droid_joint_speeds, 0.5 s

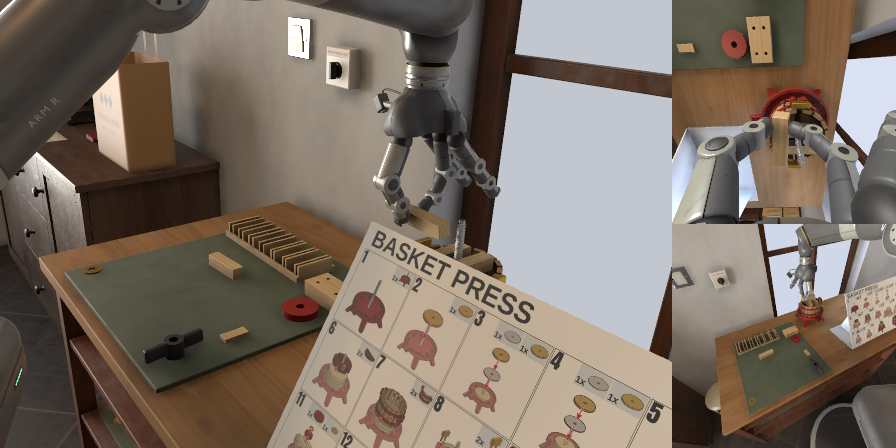R joints -17 41 11 60 -36 95 -20, 683 261 1011, 0 0 -100, 95 31 0, 16, tips 0 -26 177, 30 126 156, 0 14 174, -30 126 155. Torso joints 671. Base. Camera 345 -508 1316, 25 89 -38, 97 -26 3

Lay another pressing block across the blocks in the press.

[0.13, -0.01, 0.04, 0.05, -0.01, -0.06, -0.16, 0.99, 0.000, 0.000, 0.000, 0.000, 0.000, 0.000, 0.000, 0.000, 0.000, 0.000, 0.000, 0.000, -0.003, 0.000, 0.000, 0.000]
